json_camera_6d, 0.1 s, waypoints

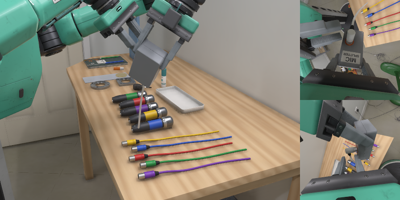R -25 -142 749, 60 69 40, -51 71 -48, 28. L 2 -103 678, -53 81 24, 83 55 -5, 64. Camera 535, 0 -91 -40
{"right": {"position": [-0.025, -0.142, 0.749], "rotation": [0.617, -0.086, -0.783, -0.509, 0.714, -0.480], "gripper": 0.028}, "left": {"position": [0.002, -0.103, 0.678], "rotation": [0.170, -0.173, 0.970, 0.831, 0.554, -0.046], "gripper": 0.064}}

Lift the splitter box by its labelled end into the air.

{"right": {"position": [-0.035, -0.149, 0.740], "rotation": [0.578, -0.132, -0.805, -0.506, 0.716, -0.481], "gripper": 0.057}, "left": {"position": [0.002, -0.104, 0.679], "rotation": [0.174, -0.180, 0.968, 0.830, 0.556, -0.046], "gripper": 0.054}}
